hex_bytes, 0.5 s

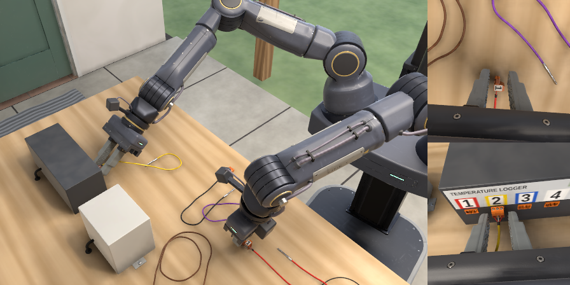R -279 727 670, -61 57 -55, -66 1 75, 25. L 60 739 479, -14 98 15, 72 0 69, 24. Camera 767, 0 69 72, 100 0 0

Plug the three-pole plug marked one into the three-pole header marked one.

8077FE801800800800C607FF7FC86E80A7F5802C8D
